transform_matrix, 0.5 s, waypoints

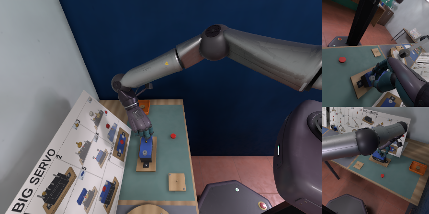R 554 125 91, -1 0 -100, -95 30 1, 6, tips 12 35 124, 25 58 126, 5 53 124, -11 43 56, -22 42 51. Base. Camera 257 384 616, 46 -57 -69, -79 -61 -3
matrix: -0.297 -0.955 -0.006 0.554 -0.955 0.297 0.001 0.125 0.001 0.006 -1.000 0.091; gripper: 0.006; thumb: 0.012 0.035 0.124; index: 0.025 0.058 0.126; middle: 0.005 0.053 0.124; ring: -0.011 0.043 0.056; little: -0.022 0.042 0.051
base: 0.000 0.000 0.000

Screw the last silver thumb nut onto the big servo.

matrix: -0.360 -0.933 0.000 0.554 -0.933 0.360 0.000 0.123 0.000 0.000 -1.000 0.091; gripper: 0.000; thumb: 0.012 0.036 0.124; index: 0.025 0.059 0.126; middle: 0.005 0.052 0.124
